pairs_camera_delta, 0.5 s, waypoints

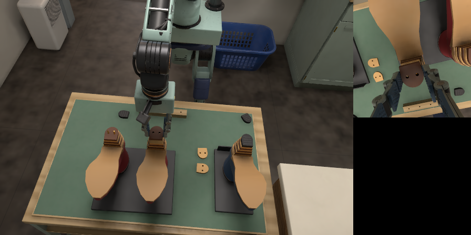R -60 37 788, -5 58 81, -100 -5 -2, 41. Base. Camera 932, 5 -58 -82

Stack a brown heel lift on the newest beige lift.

position x=+0 y=+1 z=+12 rotation rx=+0.1 ry=+0.0 rz=+0.0 grip=-11 | base forward=+0 left=+0 turn_left=+0.0
